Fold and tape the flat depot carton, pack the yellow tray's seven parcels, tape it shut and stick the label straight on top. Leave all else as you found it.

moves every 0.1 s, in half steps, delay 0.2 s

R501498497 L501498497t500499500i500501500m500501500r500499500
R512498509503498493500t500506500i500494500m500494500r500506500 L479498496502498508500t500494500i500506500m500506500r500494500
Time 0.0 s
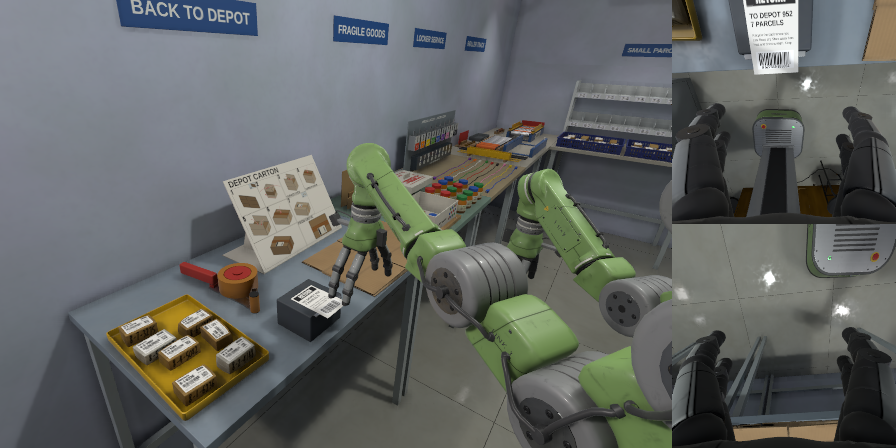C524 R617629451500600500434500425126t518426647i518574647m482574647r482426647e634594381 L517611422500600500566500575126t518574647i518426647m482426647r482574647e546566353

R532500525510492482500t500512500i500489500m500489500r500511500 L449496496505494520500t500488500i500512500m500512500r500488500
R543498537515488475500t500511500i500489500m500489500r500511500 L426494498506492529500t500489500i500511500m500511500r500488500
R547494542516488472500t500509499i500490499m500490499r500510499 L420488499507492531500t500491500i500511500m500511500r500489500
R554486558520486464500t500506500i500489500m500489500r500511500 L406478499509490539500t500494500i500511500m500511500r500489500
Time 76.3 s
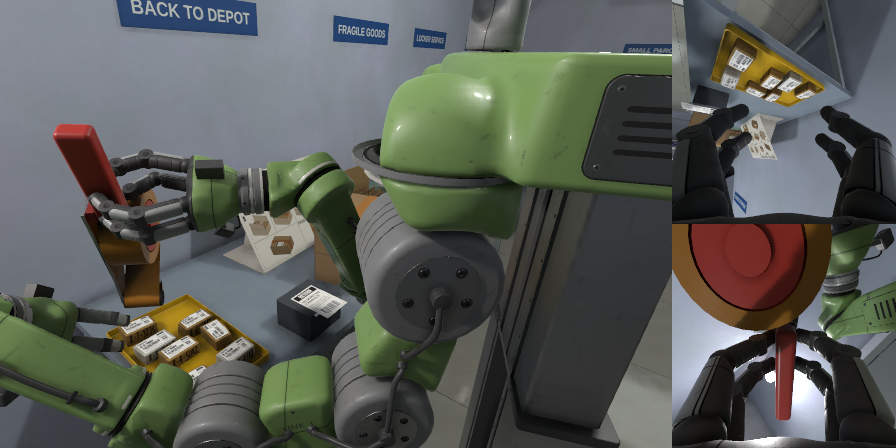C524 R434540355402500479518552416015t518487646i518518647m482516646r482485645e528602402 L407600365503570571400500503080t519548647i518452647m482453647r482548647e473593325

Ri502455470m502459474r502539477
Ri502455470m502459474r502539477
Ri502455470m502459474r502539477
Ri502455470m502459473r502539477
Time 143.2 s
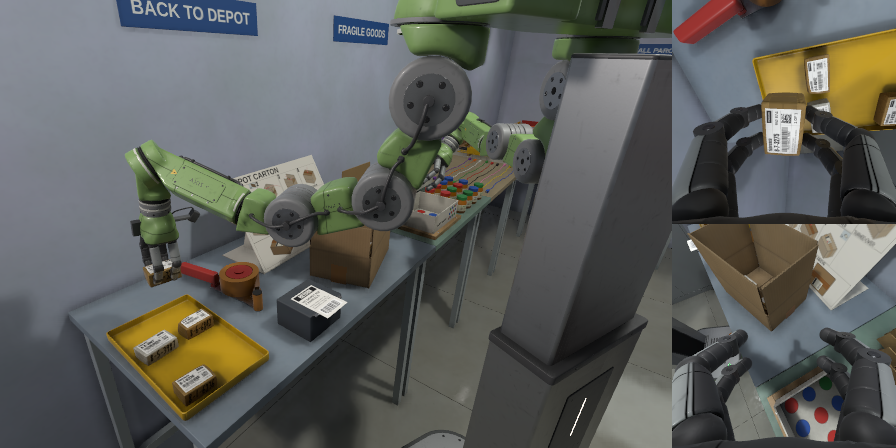C524 R574597561436571470458500591080t519452647i518548647m482548647r482452646e619550502 L406611434490599505561510422040t518528646i518472646m482472646r482528647e484568410

L591444564501524495500
L595456568501526495500
L598470569501528495500
L601480570501530495500
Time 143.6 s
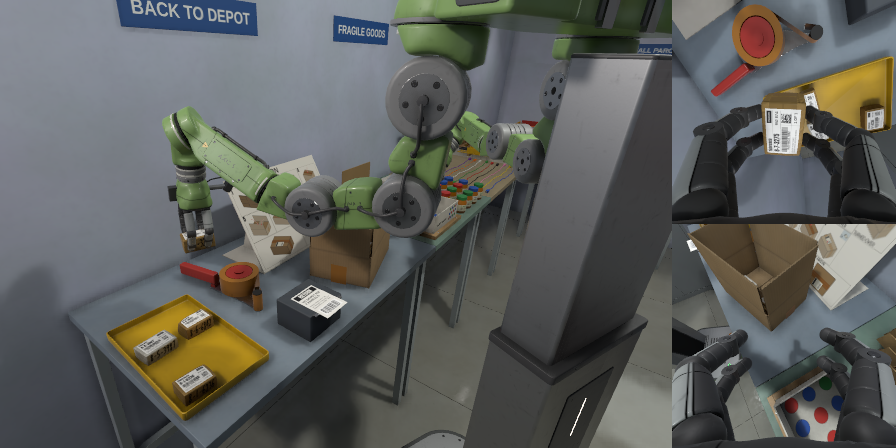C524 R574597561436571471458500591080t519452647i518548647m482548647r482452646e619550502 L424598447493599507547510412040t518528646i518472646m482472646r482528647e493564414

L602488572501530497500
L600492573501530497500
L601496574501530497500
L600498573501530497500
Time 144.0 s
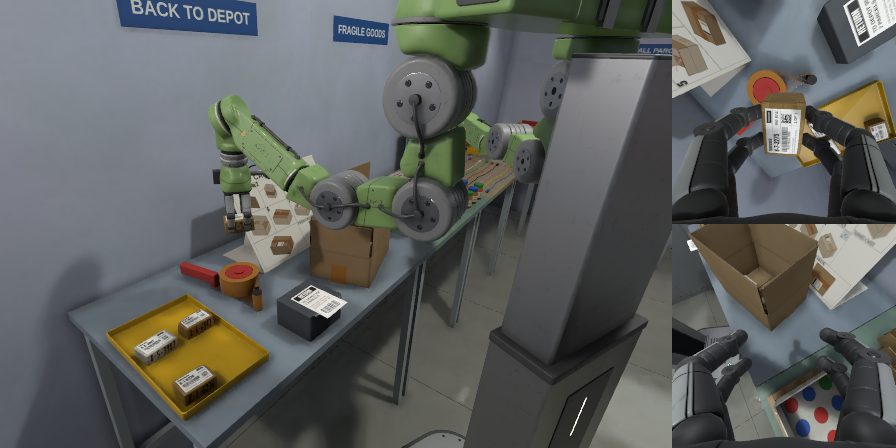C524 R574597561436571470458500591080t519452647i518548647m482548647r482452646e619550502 L445594462496600509528509405040t518527646i518472646m482472646r482528647e505562416

L602500572502530499500
L602500572500532500500
Re499502503 L599500571501532502500e534488514
L599500571501532502500e530492519
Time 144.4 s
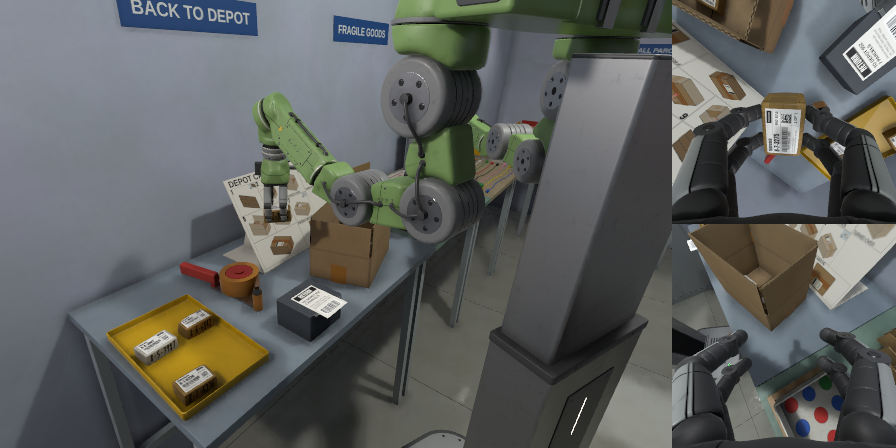C524 R574597561436571470458500591080t519452647i518548647m482548647r482452646e619550502 L466594478498600509507509401040t518527646i518472646m482472646r482528647e514562419

L599498571502530503500e524500525
L599498571504530502500
L598502569504530502500
L590516563502530503500
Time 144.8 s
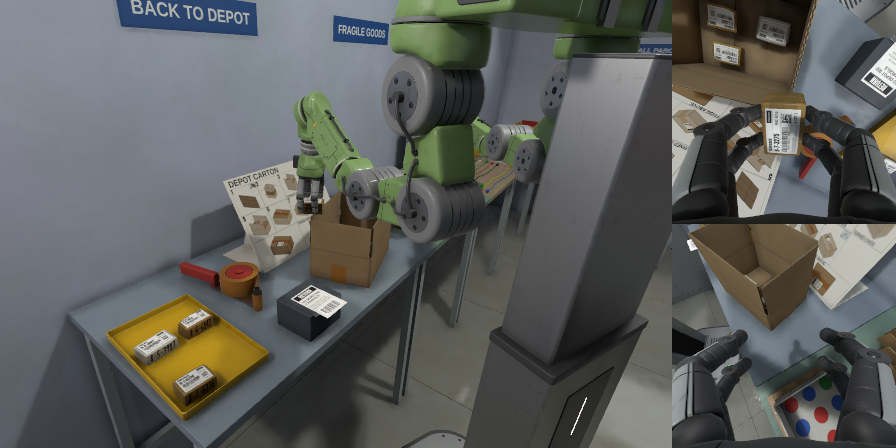C524 R574597561436571471458500591080t519452647i518548647m482548647r482452646e619551502 L488594494497599510484509402040t518527646i518472646m482472646r482528647e521561423

L560558541502520503500
L529600517503510501500
L508620502
L498620497
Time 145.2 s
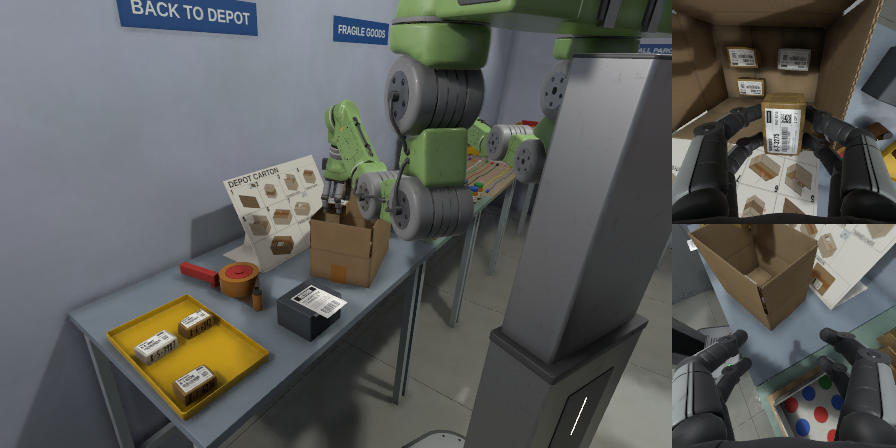C524 R574597562436571471458500591080t519452647i518548647m482548647r482452646e619551502 L504603505496599511466509406040t518527646i518472646m482472646r482528647e526564428

L495618496
L493616497
L487602498
L482584501
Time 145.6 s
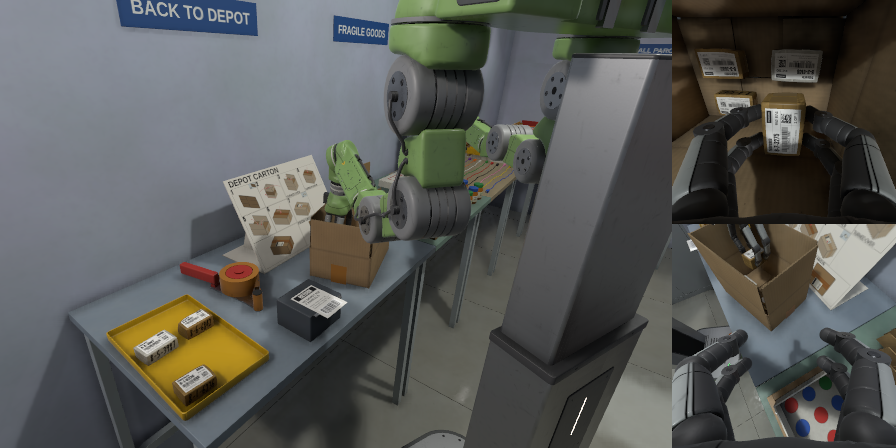C524 R574597561436571471458500591080t519452647i518548647m482548647r482452646e619551502 L504628506497599511465510407040t518527646i518472646m482472646r482528647e527575425

L486558499
L493536497
L497516495
L498504497
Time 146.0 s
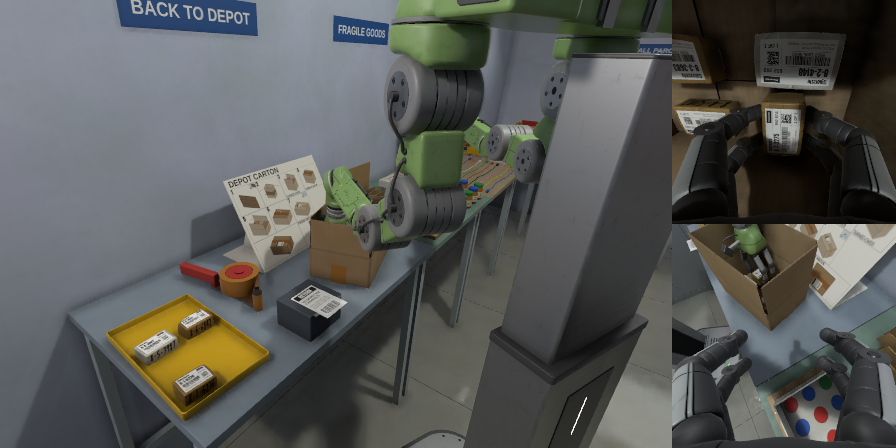C524 R574597562436571471458500591080t519452647i518548647m482548647r482452646e619551502 L502644506497599511466510407040t518527646i518472646m482472646r482528647e527580425

hold
hold
hold
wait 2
L498498497
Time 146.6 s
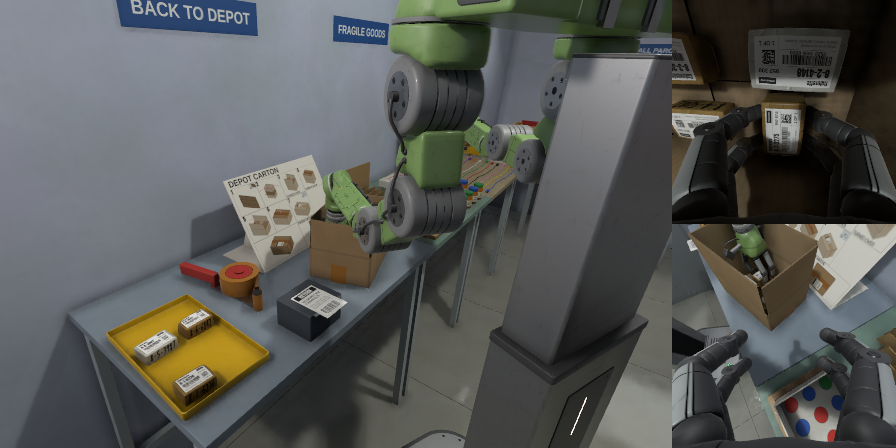C524 R574597561436571471458500591080t519452647i518548647m482548647r482452646e619551502 L502646506497599512466510407040t518527646i518472646m482472646r482528647e527581425

hold
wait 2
L499500498t500496499i500507499m500507499r500493499
L499502498t500499500i500501500m500501500r500499500
L500500496t500501500i500499500m500499500r500501500
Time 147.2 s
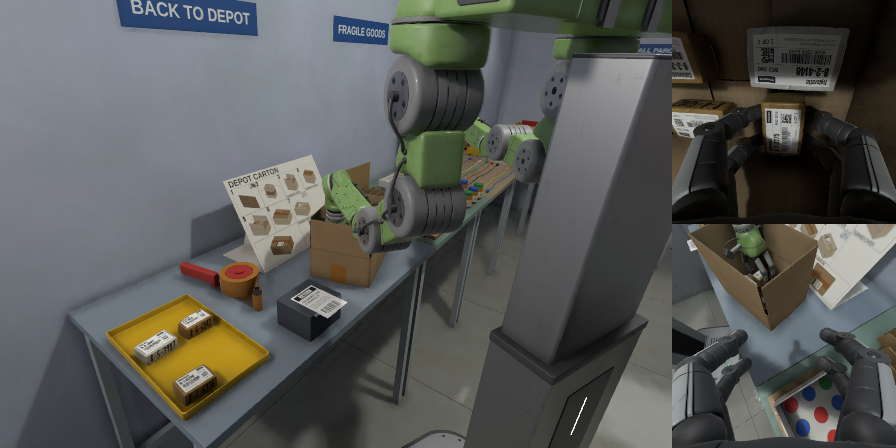C524 R574597561436571471458500591080t519452647i518548647m482548647r482452646e619551502 L501646506497599512466510407040t518528646i518472646m482472646r482528647e527581425

L500498496t500502500i500499500m500499500r500502500
L499494498t500502500i500498500m500498500r500502500
L500486500t500503500i500498500m500498500r500503500
L503458505t500508500i500492500m500492500r500508500
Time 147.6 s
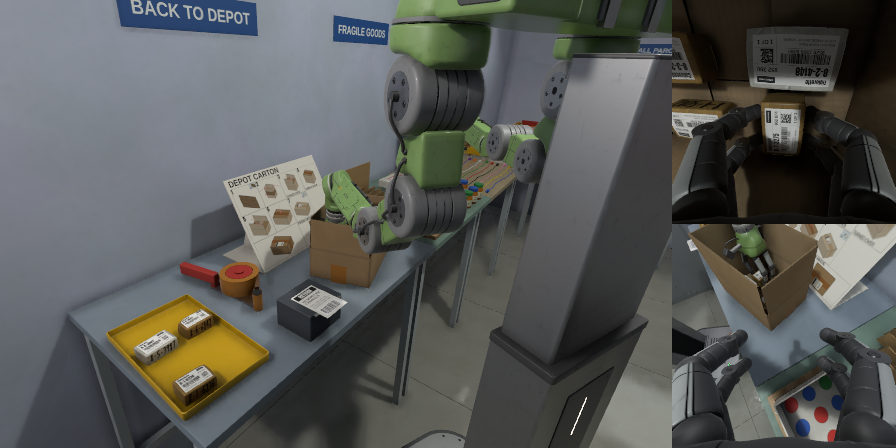C524 R574597561436571471458500591080t519452647i518548647m482548647r482452646e619551502 L501646506497599512466510407045t518530646i518469647m482470647r482530647e527581425

L506430513t500510500i500491500m500491500r500510500
L506400517m500492500e495474526
L508382516
L503370510
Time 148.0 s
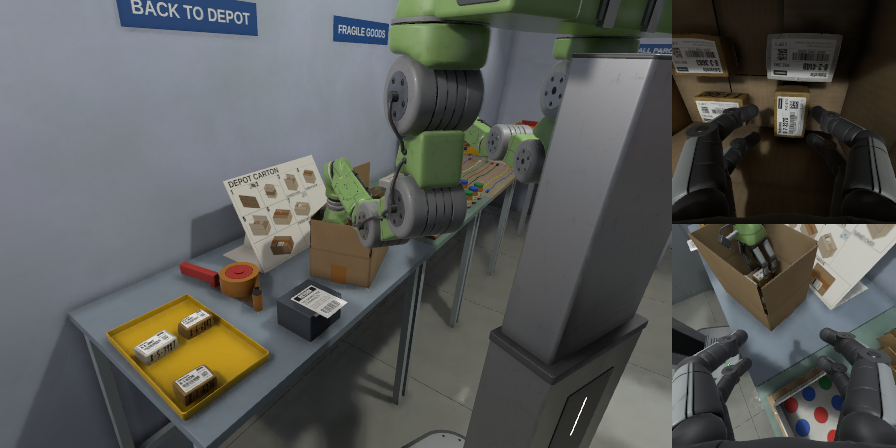C524 R574597561436571471458500591080t519452647i518548647m482548647r482452646e619551502 L502635508497599512466510407061t518538646i518462647m482462647r482538647e527578426

L497368499i500499500
L487372487499496498500
L472384470497490499500
L447416443496480498500
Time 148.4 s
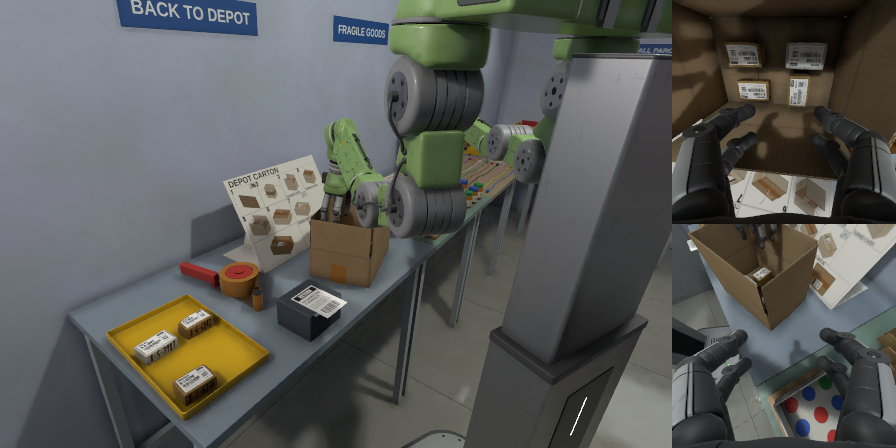C524 R574597562436570470458500591080t519452647i518548647m482548647r482452646e619551502 L503608510497599513466511407065t518541646i518460647m482460647r482541647e526570430

L426452421496470498500
L414472409496466498500
L410478405496466498500
Re499498503 L410484405497466499500e479500466
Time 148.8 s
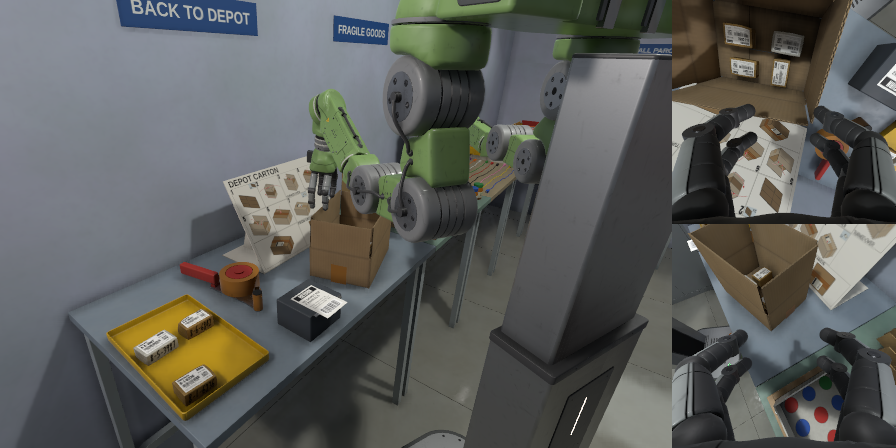C524 R574597561435570470458500591080t519452647i518548647m482548647r482452646e619551502 L491593498496599511482510402065t518541646i518460647m482460647r482541647e523560427

L412488406498466501500e481506469
L412490406500466500500e481502472
L411492407500466500500e480496475
L412498406497466499500e476496480
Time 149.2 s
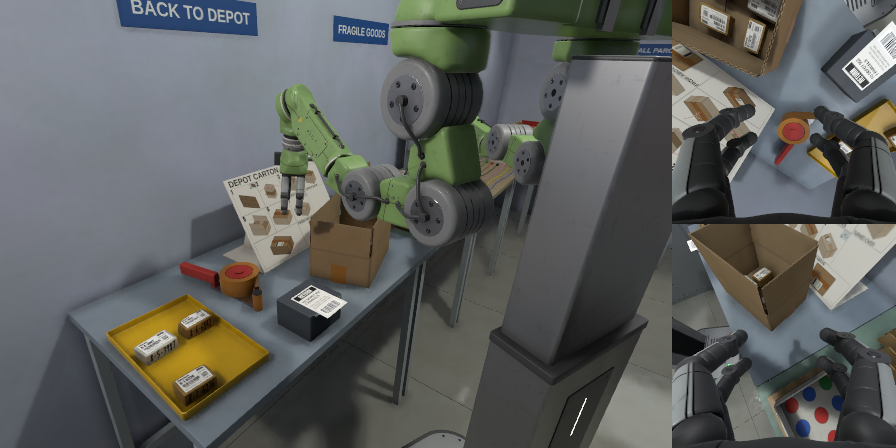C524 R574597561435570471458500591080t519452647i518548647m482548647r482452646e619551502 L472589478494599509506509401065t518541646i518460647m482460647r482541647e519559418

L412500406497466499500e471496483
L412504406497466499500e464498487
L412506409496468498500e458496488
L412510409495468496500e450494491
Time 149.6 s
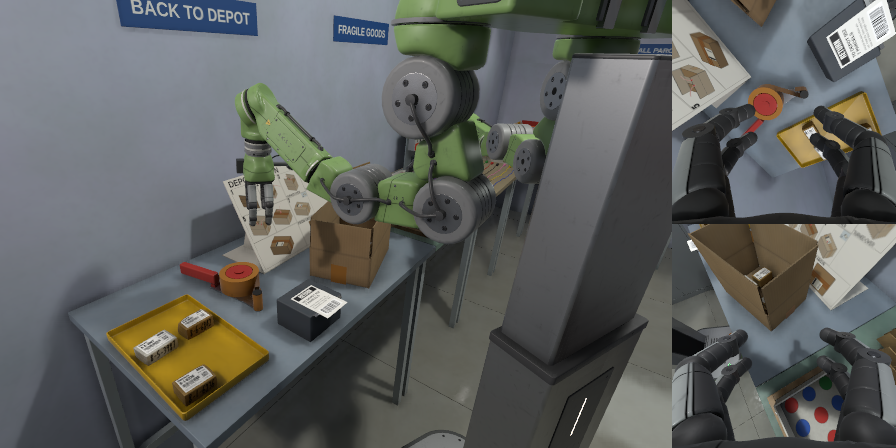C524 R574597561435570470458500591080t519452647i518548647m482548647r482452646e619550503 L453589459494600507531509405065t518541646i518460647m482460647r482541647e514558413

L412516409495466496500
L416528411497468495500
L418540412498470497500e446500484
L421554417496470498500e451504481
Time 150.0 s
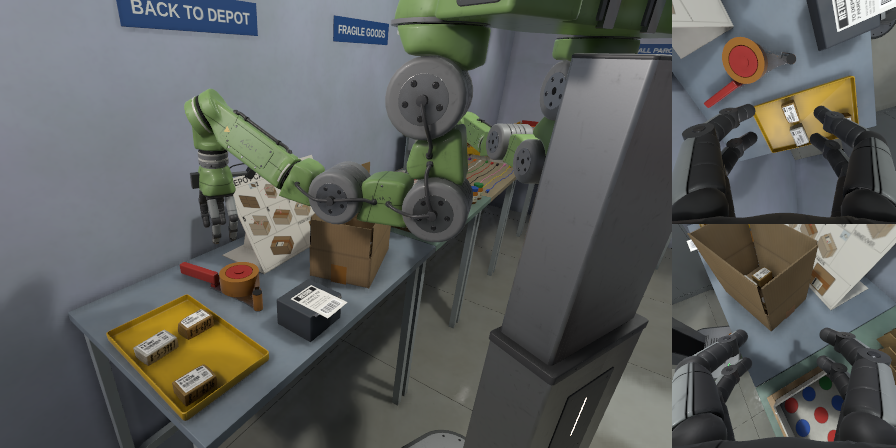C524 R574597561436571471458500591080t519452647i518548647m482548647r482452646e619550503 L434592440497600503553504415065t518541646i518460647m482460647r482541647e504556411

L424566422497470499500
L428576424497472499500
L433584428498476501500
L441594438498478501500
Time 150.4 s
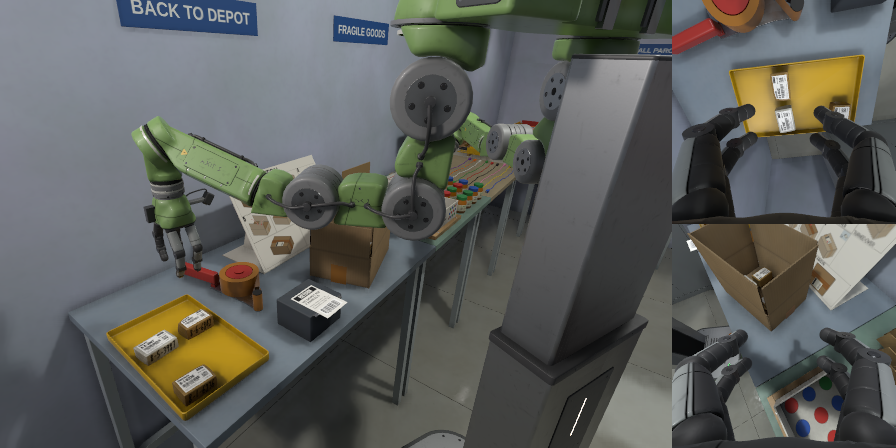C524 R574597561436571471458500591080t519452647i518548647m482548647r482452646e619551502 L417604423500600501570501429065t518541646i518460647m482460647r482541647e492557407

L450600448497482502500
L471594468498490504500
L489578486
L501546497499498503500
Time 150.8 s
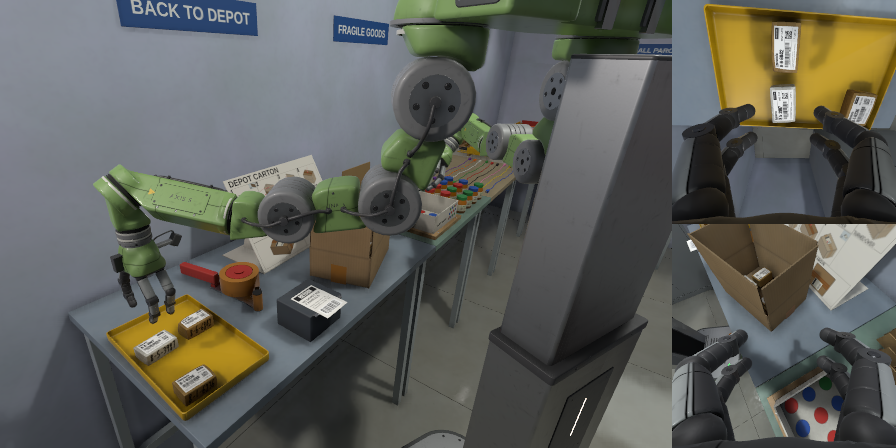C524 R574597561436571471458500591080t519452647i518548647m482548647r482452646e619550502 L405624411501600500580499440065t518541646i518460647m482460647r482541647e482562403

L503516501
hold
hold
hold
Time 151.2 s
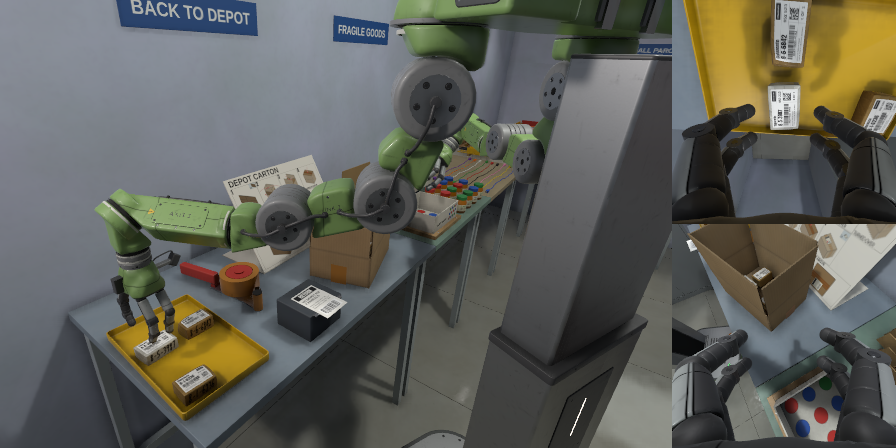C524 R574597561436571471458500591080t519452647i518548647m482548647r482452646e619550502 L405633410501600500581499441065t518541646i518460647m482460647r482541647e481565402

hold
L503498501
hold
L503498501
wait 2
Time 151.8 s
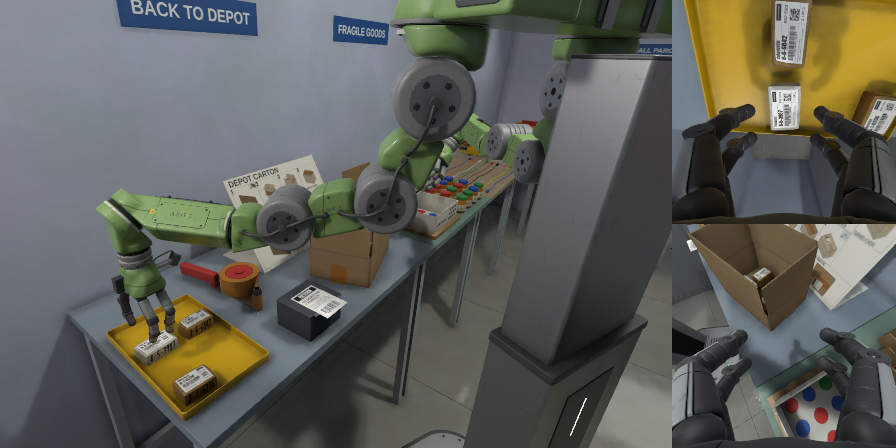C524 R574597561436571471458500591080t519452647i518548647m482548647r482452646e619550502 L405633410500600500581500441065t518541646i518460647m482460647r482541647e481565402

L504522500501496502500t500497500i500503500m500503500r500497500
L507546500501490502500t500495500i500505500m500505500r500495500
L508554498t500495500
L503546498t500495500i500505500m500505500r500495500
L502534499t500495500i500505500m500505500r500495500
